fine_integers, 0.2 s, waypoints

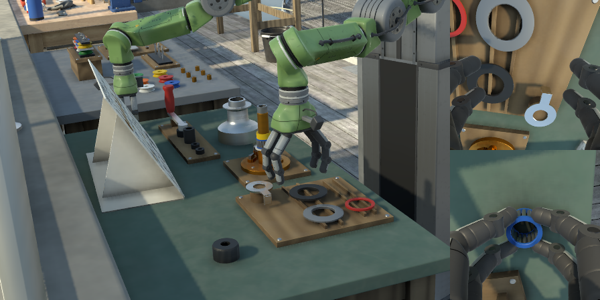R 514 -535 30, 0 0 -100, -47 -88 0, 12, tips 19 -14 145, 18 14 146, -18 14 145, -18 -16 145. L 575 270 111, 0 0 -100, 98 -18 0, 87, tips 19 52 146, 18 -52 147, -18 -52 147, -18 51 147. Base. Camera 1532 1339 686, -55 -76 -34, -79 61 -7
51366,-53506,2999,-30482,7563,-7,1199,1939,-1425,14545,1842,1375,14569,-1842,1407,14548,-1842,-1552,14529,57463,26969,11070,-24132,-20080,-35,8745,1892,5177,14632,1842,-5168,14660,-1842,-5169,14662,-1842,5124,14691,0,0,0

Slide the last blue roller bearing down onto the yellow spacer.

51035,-51357,4414,-30621,6942,9,0,1837,-365,14116,1842,-203,13912,-1842,-178,13890,-1842,42,13872,57454,26960,11076,-24136,-20084,-25,8747,1887,5190,14630,1842,-5167,14645,-1842,-5168,14648,-1842,5157,14689,20,4,2
